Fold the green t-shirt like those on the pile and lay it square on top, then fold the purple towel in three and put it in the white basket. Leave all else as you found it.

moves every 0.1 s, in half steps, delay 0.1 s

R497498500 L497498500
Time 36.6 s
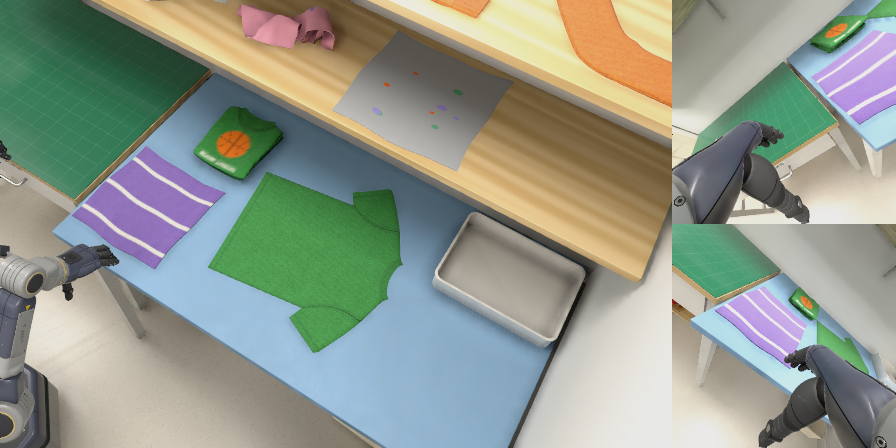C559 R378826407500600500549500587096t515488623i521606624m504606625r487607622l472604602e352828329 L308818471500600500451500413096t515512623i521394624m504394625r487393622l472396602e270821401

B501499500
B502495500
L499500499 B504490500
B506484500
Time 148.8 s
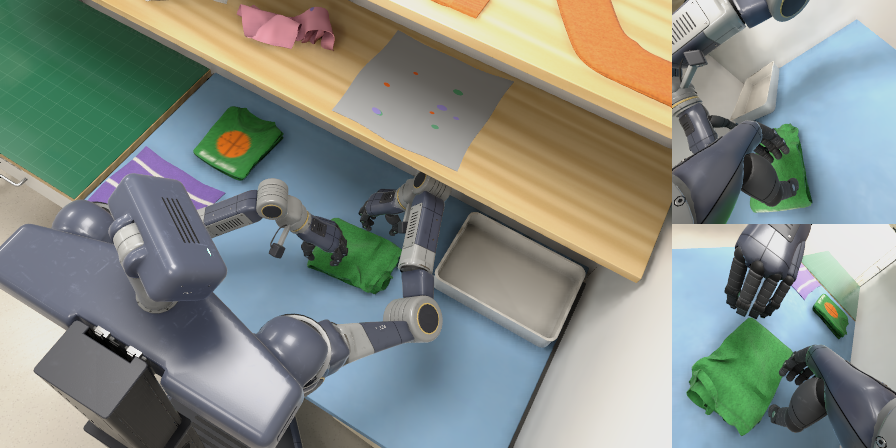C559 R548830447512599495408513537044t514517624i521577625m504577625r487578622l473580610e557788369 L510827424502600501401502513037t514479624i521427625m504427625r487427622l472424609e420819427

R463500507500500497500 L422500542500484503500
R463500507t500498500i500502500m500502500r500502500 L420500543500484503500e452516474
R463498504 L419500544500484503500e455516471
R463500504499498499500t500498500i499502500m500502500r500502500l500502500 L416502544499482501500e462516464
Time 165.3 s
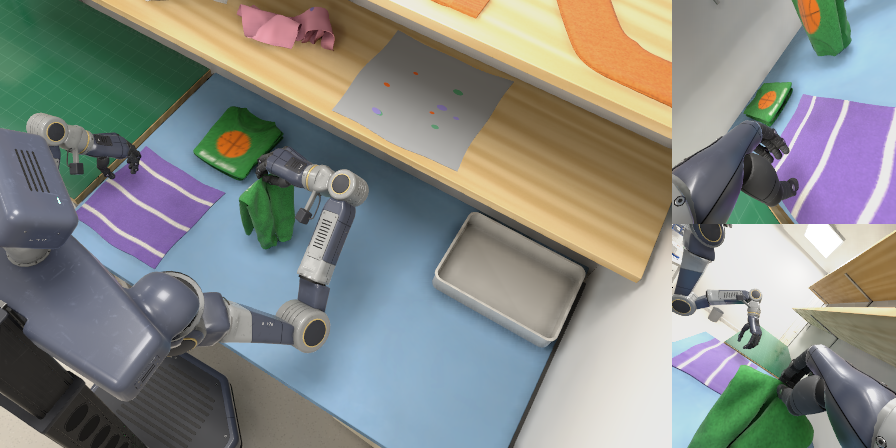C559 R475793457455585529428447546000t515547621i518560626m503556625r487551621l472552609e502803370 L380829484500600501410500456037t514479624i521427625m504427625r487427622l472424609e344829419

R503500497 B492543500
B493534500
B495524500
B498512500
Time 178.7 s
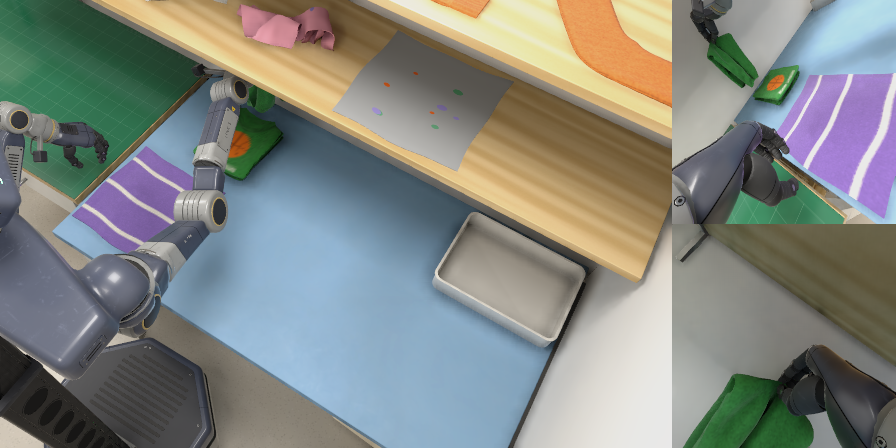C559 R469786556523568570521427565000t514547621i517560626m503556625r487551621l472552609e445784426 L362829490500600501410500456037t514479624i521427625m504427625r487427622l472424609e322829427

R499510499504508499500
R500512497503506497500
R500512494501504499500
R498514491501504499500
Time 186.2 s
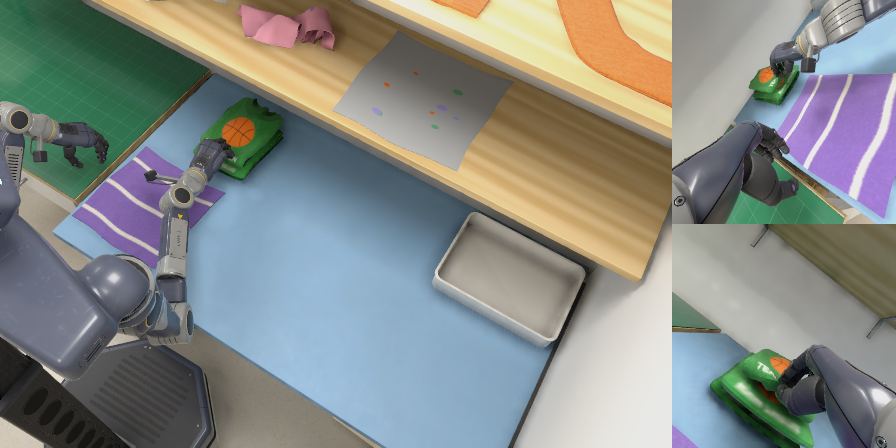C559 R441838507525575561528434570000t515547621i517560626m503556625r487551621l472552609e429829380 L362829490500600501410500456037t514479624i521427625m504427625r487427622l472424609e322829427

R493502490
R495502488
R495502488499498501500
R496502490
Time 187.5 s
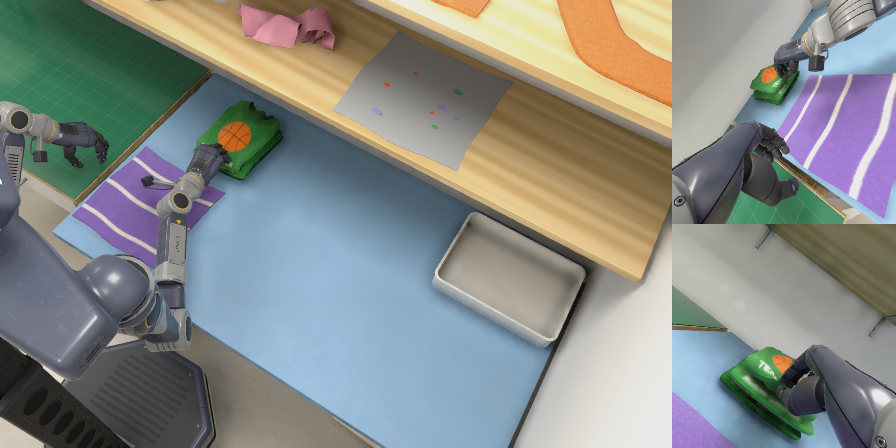C559 R439840503523577560527436572000t514547621i517560626m504557626r487552621l472554609e428830376 L362829490500600501410500456037t514479624i521427625m504427625r487427622l472424609e322829427

R499498496499500499500t500475503i503511499m500514500r501513500
R499496496497500500500t500486501m500507500r500507499l501508499
R499496496t500496500i501502500
Rm500499500
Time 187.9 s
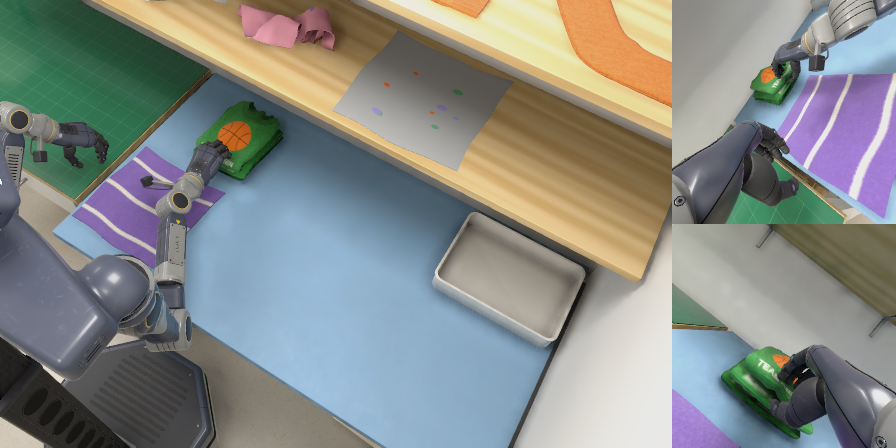C559 R439840503523578559527437573032t515523624i521570625m504570625r488569622l472570609e428830376 L362829490500600501410500456037t514479624i521427625m504427625r487427622l472424609e322829427

R499496493499500501500
R498494491497500503500t500501500
R496490490496500501500
R495486486494502503500
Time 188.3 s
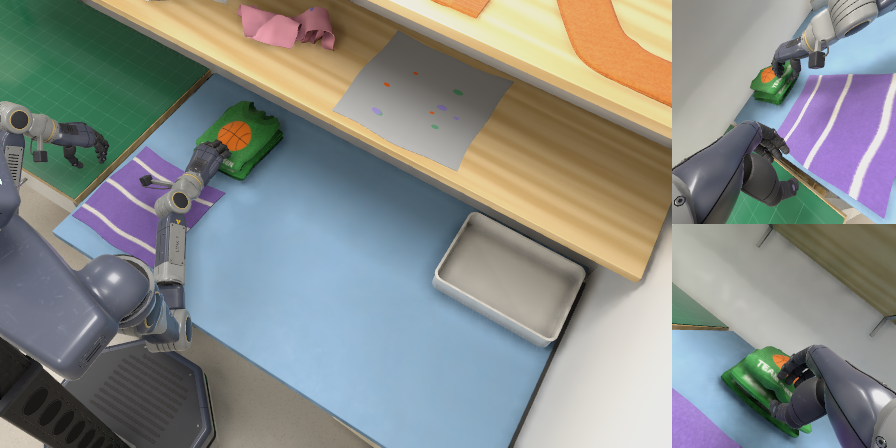C559 R438839502522579558528438573031t515523624i521570626m504570625r487570621l473572609e428830376 L362829490500600501410500456037t514479624i521427625m504427625r487427622l472424609e322829427

R494482481493502504500
R491482481491502502500
R492482483491502502500
R492480485491502502500
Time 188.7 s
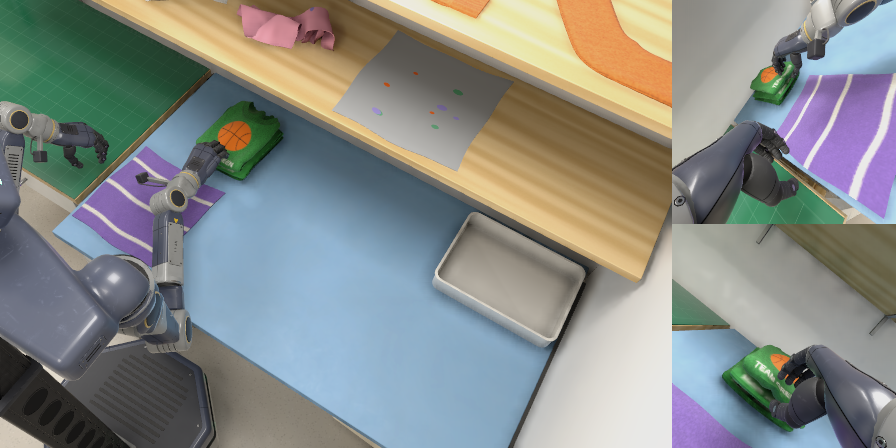C559 R437836499521582553530443576031t516524624i521570626m504570625r487570621l473572609e428830376 L362829490500600501410500456037t514479624i521427625m504427625r487427622l472424609e322829427

R495480488490502504500
R496480490491504505500
R496478490490504504500
R496480490490504504500
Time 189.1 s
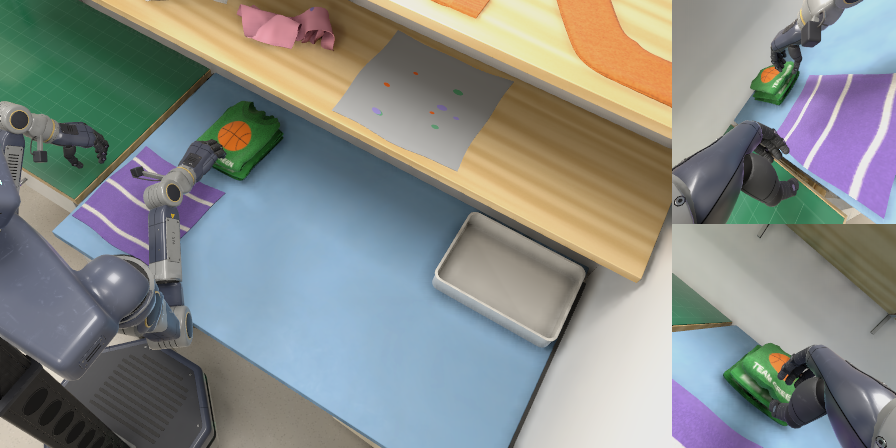C559 R436832496520586547533449579031t516524624i521570626m504570625r487570621l473572609e429829378 L362829490500600501410500456037t514479624i521427625m504427625r487427622l472424609e322829427

R497486494494502503500
hold
hold
hold
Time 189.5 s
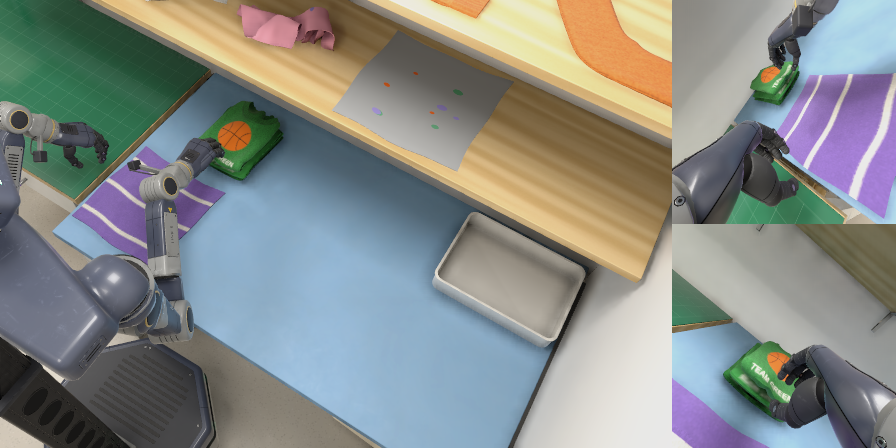C559 R435829495519589543536454581031t516524624i521570626m504570625r487570621l473572609e429828381 L362829490500600501410500456037t514479624i521427625m504427625r487427622l472424609e322829427

Rt504502500i500504500m500501500
Rt527514498i501523500m500513503r500505501l500501500
Rt546534486i503546492m500542502r499523502l497510500
Rt546552469i505562475m500560493r497553493l492528494
Rt520559457i504546475m501564475r496563478l490537486
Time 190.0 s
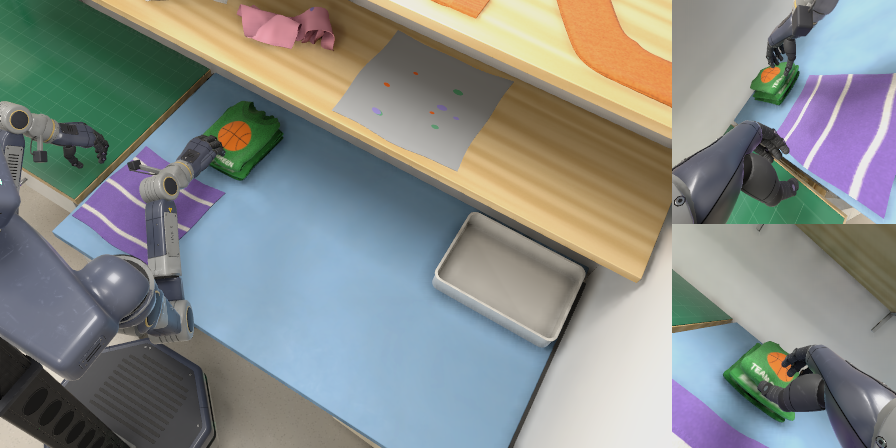C559 R435829495519589543535453581042t554546618i523605622m504599629r486586624l471579609e429828381 L362829490500600501410500456037t514479624i521427625m504427625r487427622l472424609e322829427

Rt494548463i502522484r497543479l492534482
Rt487527478i501509492l495523483
Rt490511492i500505495m500507493r499508492l498511490
Rt494504498l499505495
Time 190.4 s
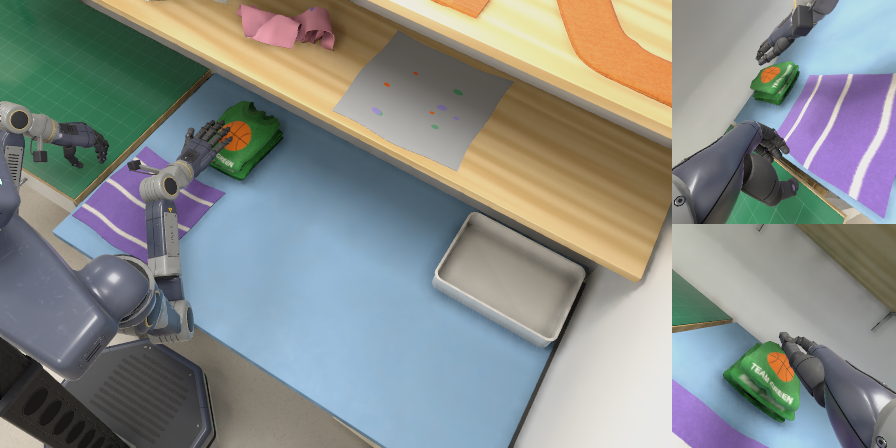C559 R435829495519588543535453581030t560601575i527642599m505651605r483640603l461620589e429828381 L362829490500600501410500456037t514479624i521427625m504427625r487427622l472424609e322829427

R504500502l500502497
R508500512t498500501i500499500e512494513
R515502522t499500500l500501498e513492520
R517502528i500499500l499502498
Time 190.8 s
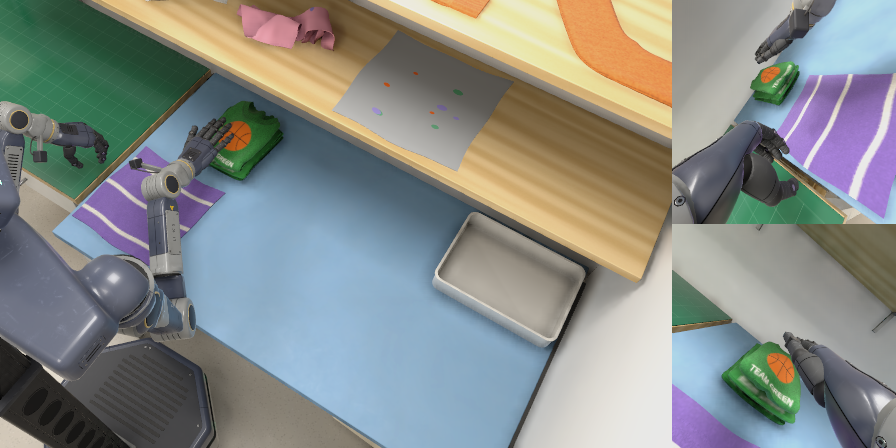C559 R436830497519588543535453581028t555604575i526640601m504654602r482645598l461621587e430828382 L362829490500600501410500456037t514479624i521427625m504427625r487427622l472424609e322829427

R517504531503502500500i501504495
R518506532t501500500
R520508533501502499500l500501498
R521510535501502499500
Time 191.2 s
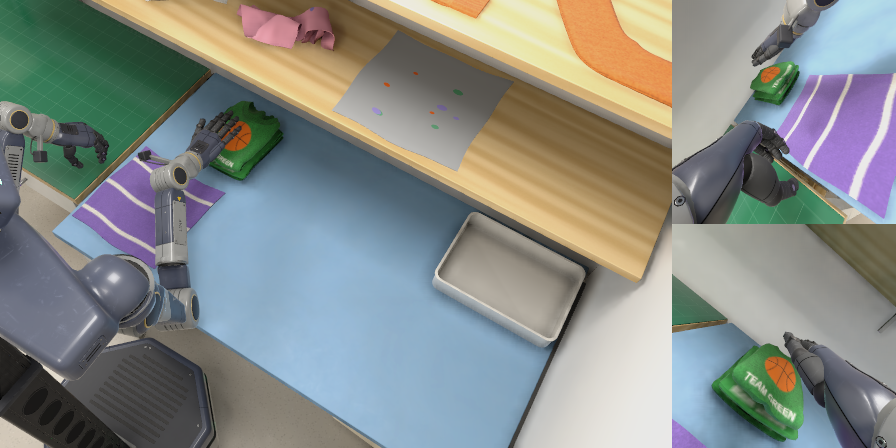C559 R440831505519588543536453580028t556604574i527640601m504654602r482645598l460623585e431826387 L362829490500600501410500456037t514479624i521427625m504427625r487427622l472424609e322829427

R520512536503502500500l500499500
R520512536503502500500i500503496l500499501
R518514535504502499500
R518516535504504499500
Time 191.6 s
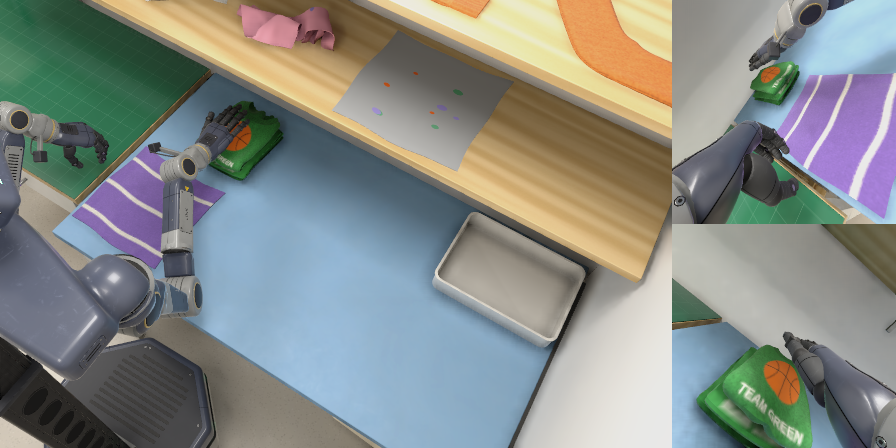C559 R444834513520587544537452579028t556604574i527640601m504654602r482645598l460623585e433823393 L362829490500600501410500456037t514479624i521427625m504427625r487427622l472424609e322829427

R518516535504504499500
R520518536504504499500
R517522533503504497500
R516522529503502497500
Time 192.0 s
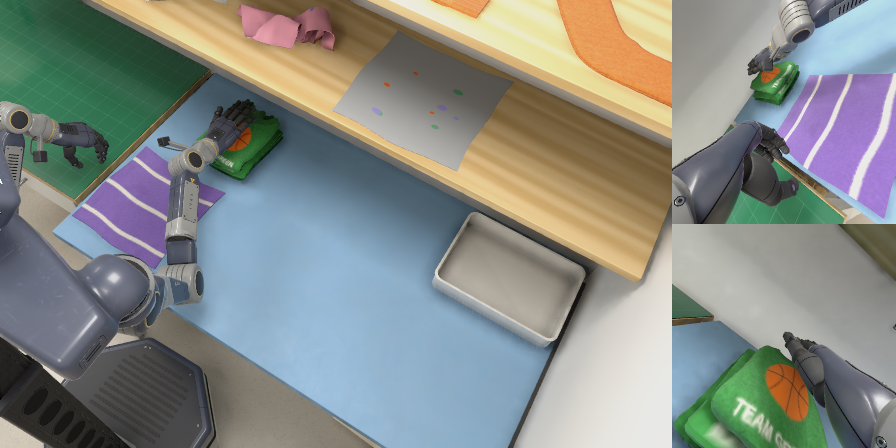C559 R449839522523586545539449577028t556604574i526640601m504654602r482645598l460623585e433820399 L362829490500600501410500456037t514479624i521427625m504427625r487427622l472424609e322829427

R513522520504502499500
R507524510
R503526503
R503526500
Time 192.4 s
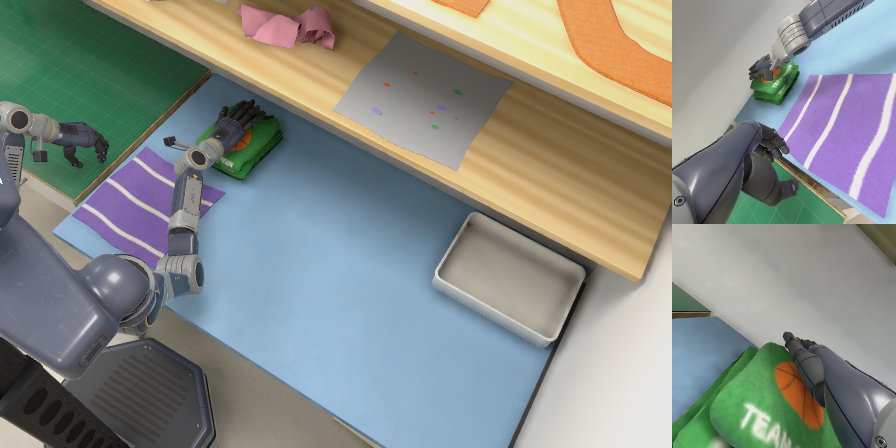C559 R451844526524585546540448575028t556604574i526640601m504654602r482645598l460623585e433817403 L362829490500600501410500456037t514479624i521427625m504427625r487427622l472424609e322829427

R501520499
hold
hold
hold
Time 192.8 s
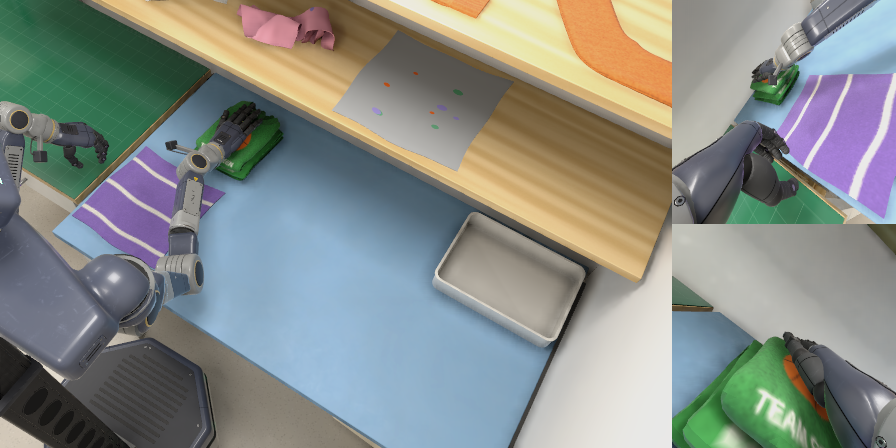C559 R451848527524585547539448575028t556604574i526640601m504654602r482645598l460623585e433817404 L362829490500600501410500456037t514479624i521427625m504427625r487427622l472424609e322829427

hold
R500500497
R500504497
R500508497
R500508497
R500508497
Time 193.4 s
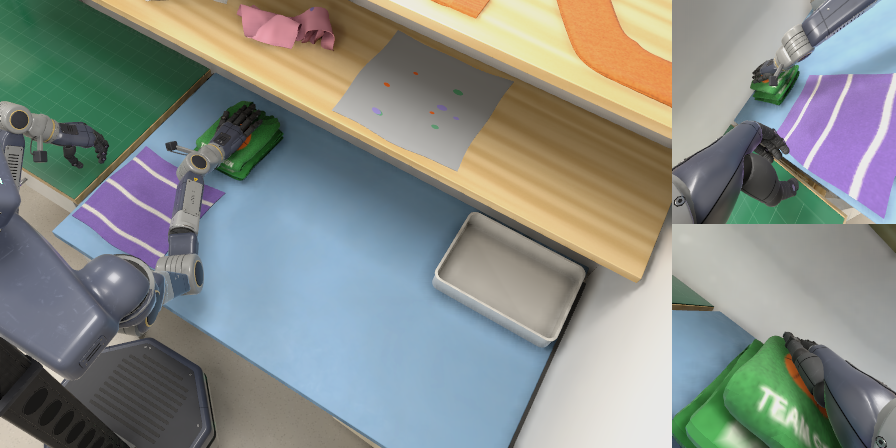C559 R451849527524585547540448575028t556604574i526640601m504654602r482645598l460623585e433817404 L362829490500600501410500456037t514479624i521427625m504427625r487427622l472424609e322829427

R500508497
R500506497
R500506497
R500508497
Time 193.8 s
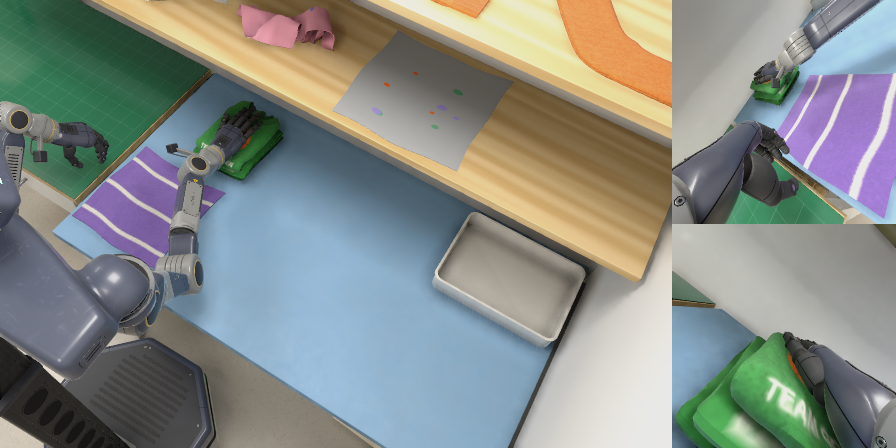C559 R451851526524585547540448575028t556604574i526640601m504654602r482645598l460623585e433817404 L362829490500600501410500456037t514479624i521427625m504427625r487427622l472424609e322829427

R501508499
R501506499
R500506497
R500508497
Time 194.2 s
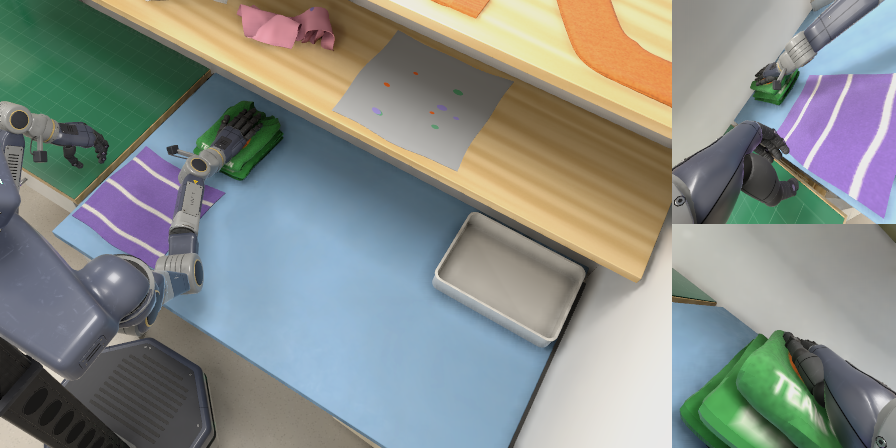C559 R451853527524585547540448575028t556604574i526640601m504654602r482645598l460623585e433816404 L362829490500600501410500456037t514479624i521427625m504427625r487427622l472424609e322829427

R500510497
R500508497
R500508497i500500499
R500508497i501504494
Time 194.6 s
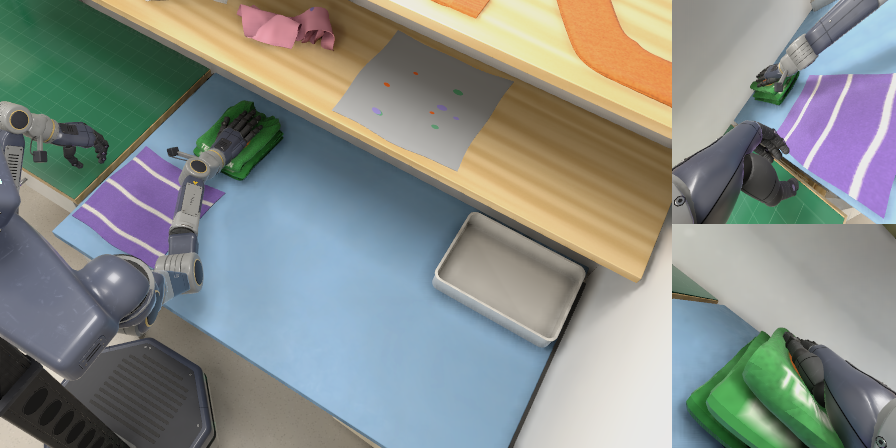C559 R451855527524585547540447575028t556604574i526641601m504654602r482645598l460623585e432816404 L362829490500600501410500456037t514479624i521427625m504427625r487427622l472424609e322829427

R500510497t500501500i501505493
R502512496i501505492r501500500
R502512496i500501496
R503514497t501500500i500501495
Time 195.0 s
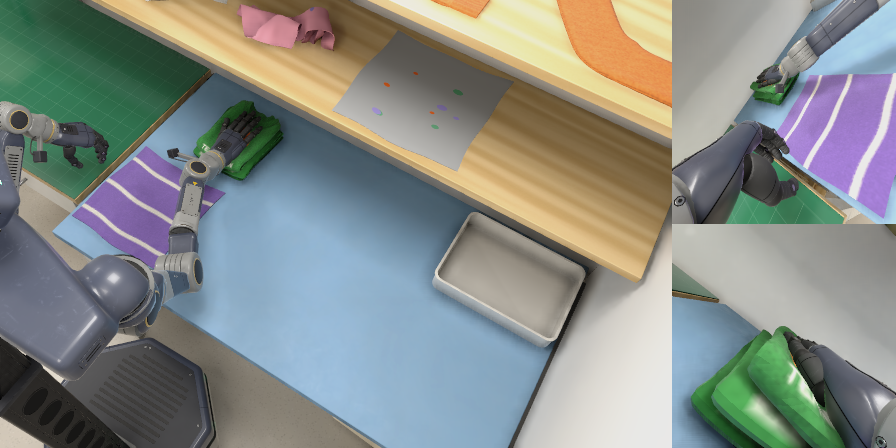C559 R451856527524585547539447575029t556604574i527643598m504654602r482645597l460623585e432816405 L362829490500600501410500456037t514479624i521427625m504427625r487427622l472424609e322829427

R503518497i500501496
R503520494i500500501
R503522494499502499500
R503524494t500500501i500498504m500499500r499500500
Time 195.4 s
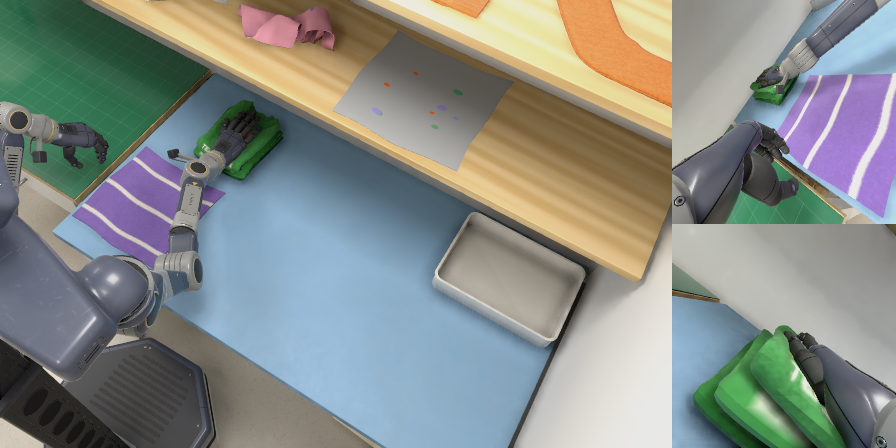C559 R451857527524585547539447575030t556604574i527645594m504654602r483645597l460623585e433816405 L362829490500600501410500456037t514479624i521427625m504427625r487427622l472424609e322829427

Ri500500501
R501500501500500500500
R503500500t501499501
Rt500499501
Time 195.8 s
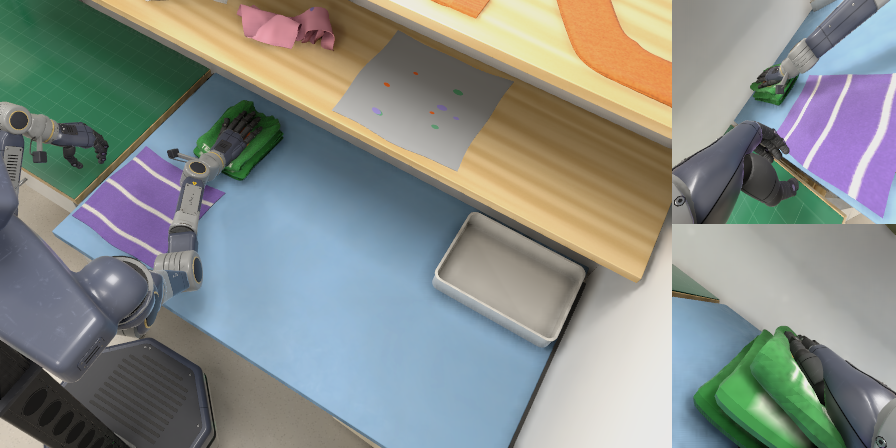C559 R450856527523585548540447575029t555604574i527644596m504653602r482645597l460623585e432815405 L362829490500600501410500456037t514479624i521427625m504427625r487427622l472424609e322829427

hold
hold
hold
R500498497
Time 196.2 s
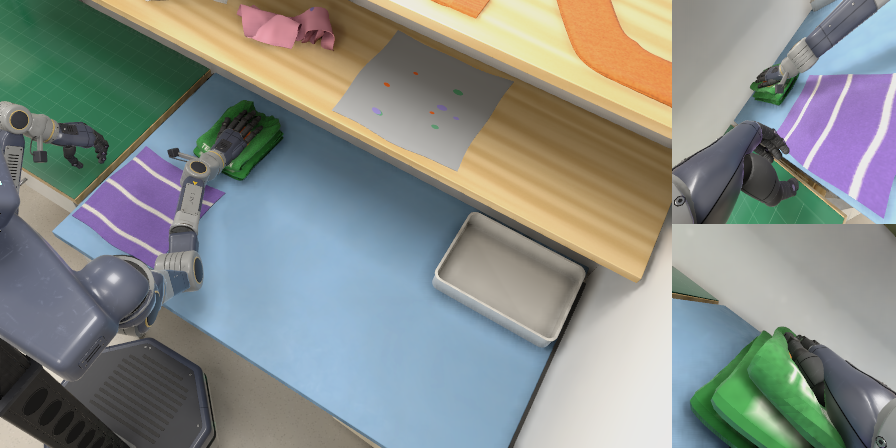C559 R451856527523585548540447575030t555604575i527644596m504653602r482645597l460623585e432816405 L362829490500600501410500456037t514479624i521427625m504427625r487427622l472424609e322829427

R500490497r501499501
R502482496499502499500t501500500
R502476496497502497500t501500500
R500472497
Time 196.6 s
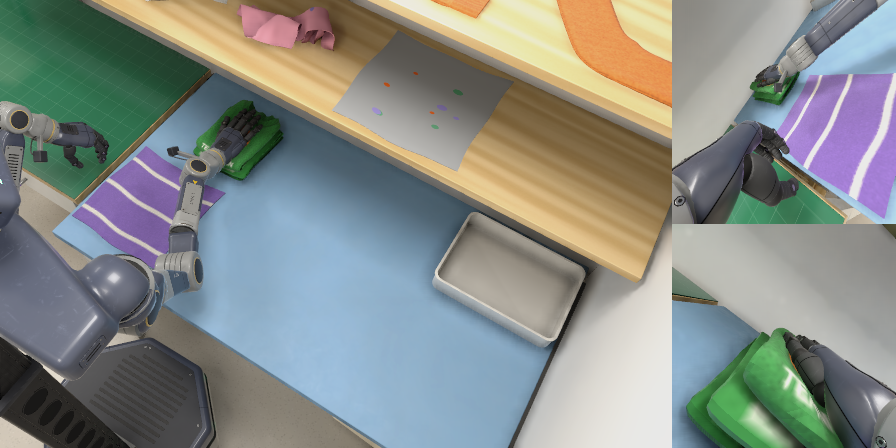C559 R451854527524585547540447575030t555603575i527644597m504653602r483644598l460623585e432816405 L362829490500600501410500456037t514479624i521427625m504427625r487427622l472424609e322829427

R500470497r499501499
R502468496497500500500
R503468494
R499464490499500501500
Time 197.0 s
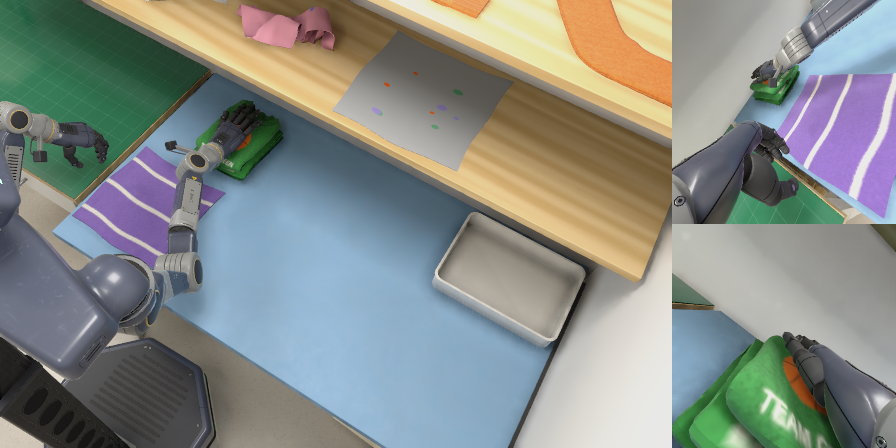C559 R451848527525585546540448576030t556604575i527644597m504653602r482645597l460623585e432816405 L362829490500600501410500456037t514479624i521427625m504427625r487427622l472424609e322829427

R495464483497500503500
R490462471496500501500
R486462458496500501500
R483466448494500503500
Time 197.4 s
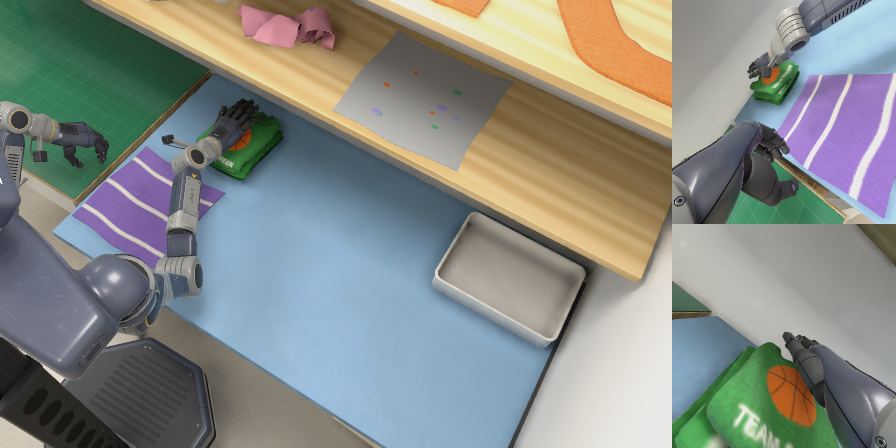C559 R450841523524587544540450577030t556604575i527644597m504653602r482645597l460623585e432818402 L362829490500600501410500456037t514479624i521427625m504427625r487427622l472424609e322829427

R481470444493500504500
R481476444493500504500
R480482445493500504500
R479486444493500504500
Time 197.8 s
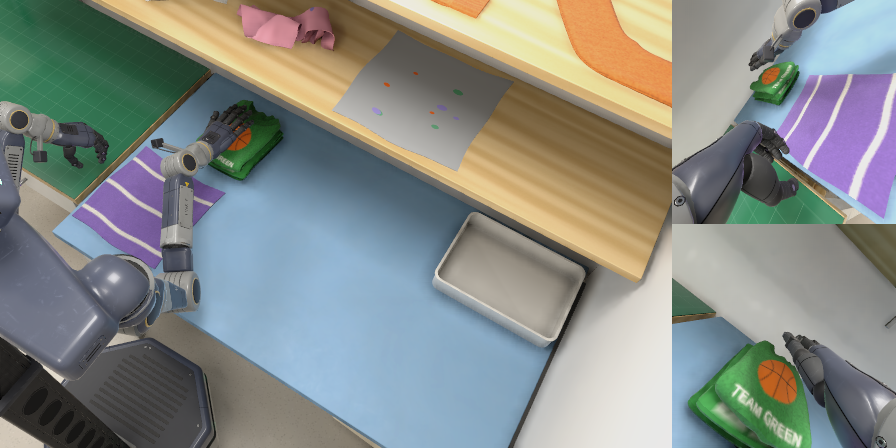C559 R446834512522589540541455579030t556604575i527644597m504653602r482645597l460623585e431822395 L362829490500600501410500456037t514479624i521427625m504427625r487427622l472424609e322829427

R480488442491502505500
R480490442490502507500
R479490441488500505500
R480492442490500504500
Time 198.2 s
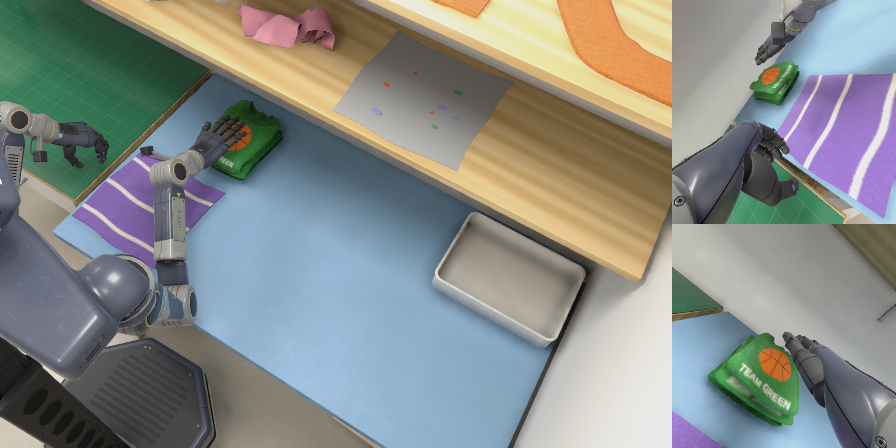C559 R441832499519592534544461581030t556604575i527644597m504653602r482645597l460623585e430826388 L362829490500600501410500456037t514479624i521427625m504427625r487427622l472424609e322829427

R481494444491502505500
R483496445491502505500
R483496448490502504500
R484498453490500504500
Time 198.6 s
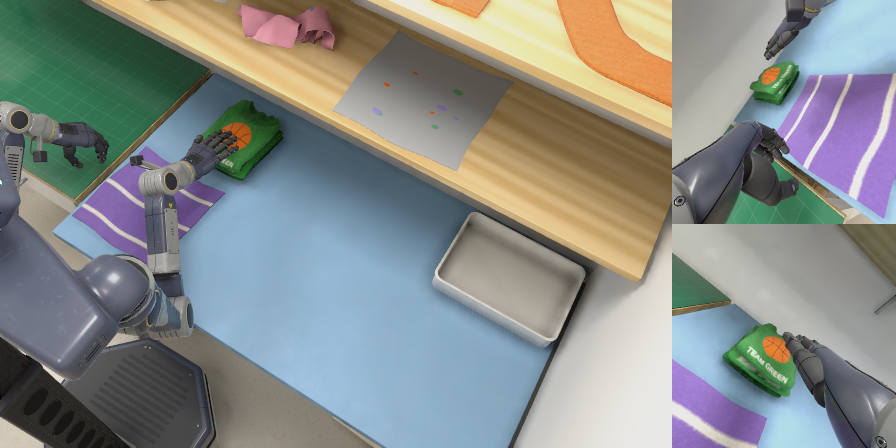C559 R437830487516595528545468583030t556604575i527644597m504653602r482645597l460623585e428828382 L362829490500600501410500456037t514479624i521427625m504427625r487427622l472424609e322829427

R486498461493500504500
R491500476
R498498491499500501500
hold
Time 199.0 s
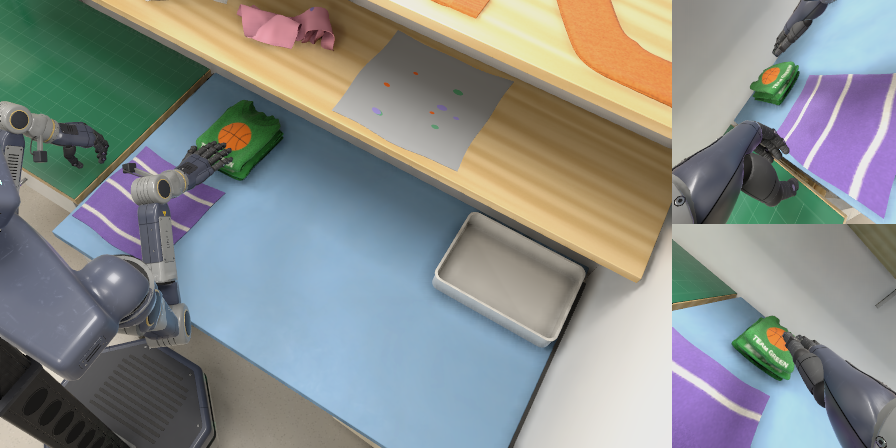C559 R434830479514596523546474585030t556604575i527644597m504653602r482645597l460623585e427829379 L362829490500600501410500456037t514479624i521427625m504427625r487427622l472424609e322829427

hold
hold
hold
B498503499
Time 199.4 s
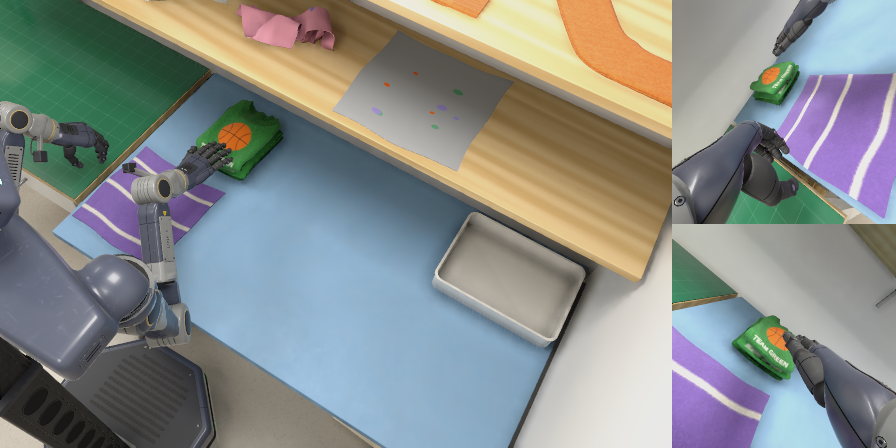C559 R434830479513597522546474585030t556604575i527644597m504653602r482645597l460623585e428829379 L362829490500600501410500456037t514479624i521427625m504427625r487427622l472424609e322829427

R500500497 B492513497
B483526494
B476537491
B472544489
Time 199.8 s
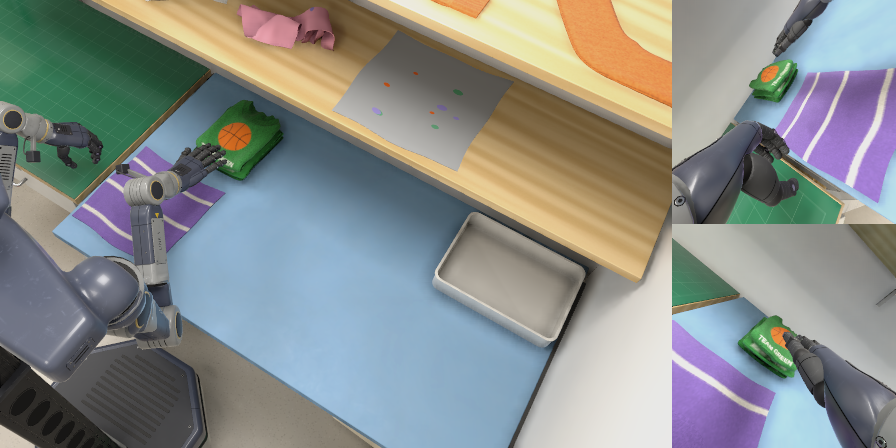C559 R428831477513597522548474584030t556604575i527644597m504653602r482645597l460623585e421829378 L356829489499600501409499458037t514479624i521427625m504427625r487427622l472424609e316829427

B472546489
B474541490
B480532492
B487520495
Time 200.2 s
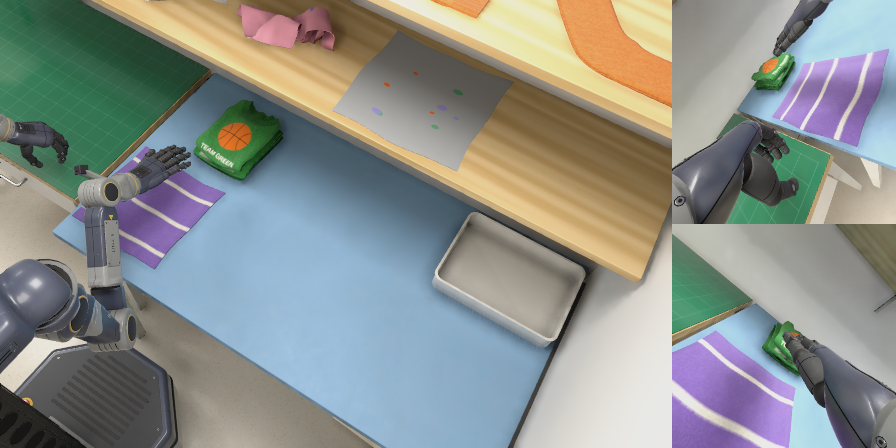C559 R406830475515597522550474583030t556604575i527644597m504653602r482645597l460623585e399829375 L335829489500600500408501460037t514479624i521427625m504427625r487427622l472424609e295829428

hold
hold
R506500497
hold
